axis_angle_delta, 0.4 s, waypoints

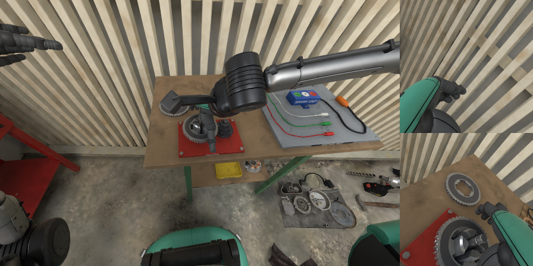R 427 -62 884, -8 3 -100, 98 18 -7, 96, tips 14 -33 110, 21 130 107, 4 130 108, -13 129 107, -30 123 86. L 535 260 1079, 75 -57 -34, -60 -80 2, 96, tips 15 12 123, 21 -106 124, 4 -106 125, -13 -107 122, -28 -104 102. Base. Camera 180 -12 1198, 59 -11 -80, -14 -99 3

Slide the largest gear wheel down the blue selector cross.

right position: 0.0 0.0 1.3; rotation: 0.00 0.03 1.00 0.5; thumb: 0.0 0.0 0.0; index: 0.0 -0.3 0.2; middle: 0.0 -0.2 0.2; ring: 0.0 0.0 0.0; little: 0.0 0.0 0.0
left position: 0.0 0.0 0.0
